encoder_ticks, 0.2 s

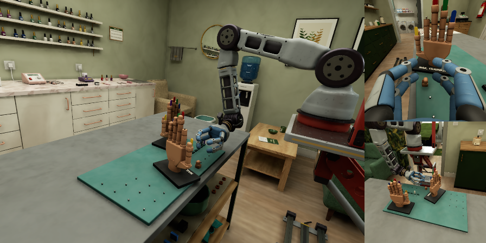R joints 8 72 126 93 78 -108, 552 196 105, 11 97 -22, 99 -12 0, 30, tips 18 -23 147, 18 23 147, -18 23 147, -18 -23 147. Torso joints 557. Camera 269 859 412, 49 -82 -30, -84 -53 9
2139,2867,3476,3101,2931,822,30,18,-23,147,18,23,147,-18,23,147,-18,-23,147,557

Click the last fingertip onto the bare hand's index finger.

2105,2810,3521,3168,2850,819,23,18,-18,147,18,18,147,-18,18,147,-18,-18,147,557
